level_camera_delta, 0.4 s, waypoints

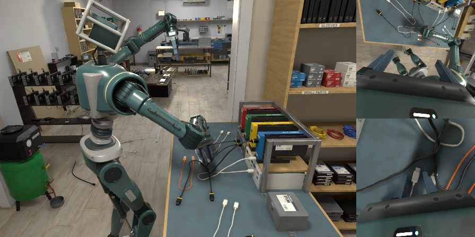R 141 677 1041, 26 89 -38, -82 0 -58, 37. L -11 185 1342, 16 90 -41, -9 -40 -91, 110. Base. Camera 1514, -1 39 92, 100 3 0

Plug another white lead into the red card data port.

R500499500500500500463 L500500500500500500500 B499500500
